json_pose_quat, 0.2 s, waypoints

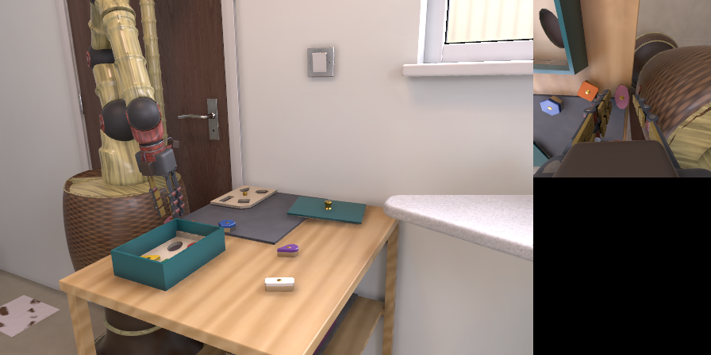R 267 -52 53, -2 19 -98, -98 -19 -2, 45. Camera 1128 -768 436, -57 78 -27, 81 58 -3
{"arm": {"position": [0.267, -0.052, 0.053], "rotation": [0.067, -0.770, 0.631, 0.070], "gripper": 0.045}}

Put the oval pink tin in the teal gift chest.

{"arm": {"position": [0.267, -0.050, 0.038], "rotation": [0.065, -0.769, 0.631, 0.078], "gripper": 0.024}}
